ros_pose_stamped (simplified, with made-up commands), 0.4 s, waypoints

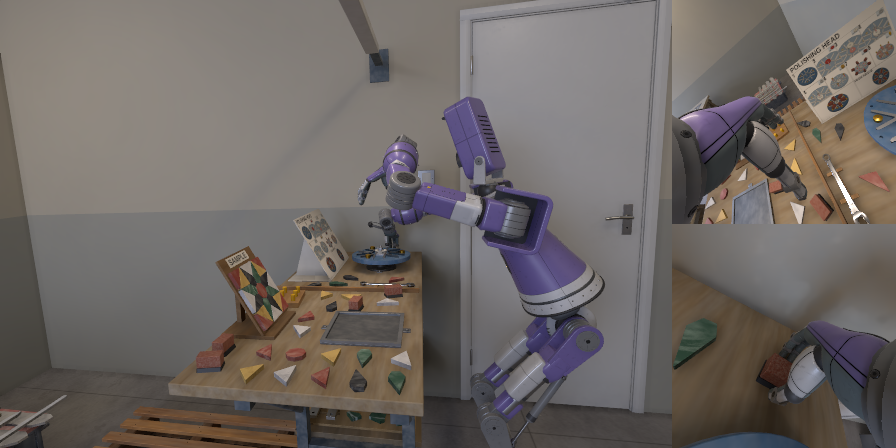R 477 -606 27, -1 0 -100, -22 -97 0, 52, tips 15 13 125, 24 80 125, 6 80 125, -10 41 66. L 479 -79 343, 0 0 -100, -100 0 0, 96, tips 15 12 123, 21 -106 124, 4 -106 125, -13 -107 122. Base. Camera 320 1394 480, 21 -97 -15, -98 -21 -5
right_pose: {position: {x: 0.4775, y: -0.6057, z: 0.0269}, orientation: {x: 0.994, y: -0.112, z: -0.003, w: 0.001}}
right_gripper: {position: 0.0523}
right_thumb: {thumb_x: 0.0154, thumb_y: 0.0129, thumb_z: 0.1245}
right_index: {index_x: 0.0235, index_y: 0.0802, index_z: 0.1253}
right_middle: {middle_x: 0.0061, middle_y: 0.0803, middle_z: 0.1249}
right_ring: {ring_x: -0.0101, ring_y: 0.0406, ring_z: 0.0660}
left_pose: {position: {x: 0.4786, y: -0.0788, z: 0.3427}, orientation: {x: 0.707, y: -0.707, z: 0.000, w: 0.000}}
left_gripper: {position: 0.0960}
left_thumb: {thumb_x: 0.0151, thumb_y: 0.0120, thumb_z: 0.1231}
left_index: {index_x: 0.0211, index_y: -0.1057, index_z: 0.1242}
left_middle: {middle_x: 0.0040, middle_y: -0.1063, middle_z: 0.1253}
left_ring: {ring_x: -0.0125, ring_y: -0.1069, ring_z: 0.1216}
base: {forward: 0.0000, left: 0.0000, turn_left: 0.000}

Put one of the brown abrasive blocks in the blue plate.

right_pose: {position: {x: 0.4776, y: -0.6057, z: 0.0271}, orientation: {x: 0.994, y: -0.112, z: -0.002, w: 0.001}}
right_gripper: {position: 0.0419}
right_thumb: {thumb_x: 0.0154, thumb_y: 0.0179, thumb_z: 0.1245}
right_index: {index_x: 0.0235, index_y: 0.0752, index_z: 0.1253}
right_middle: {middle_x: 0.0061, middle_y: 0.0753, middle_z: 0.1249}
right_ring: {ring_x: -0.0101, ring_y: 0.0404, ring_z: 0.0664}
base: {forward: 0.0000, left: 0.0001, turn_left: 0.000}
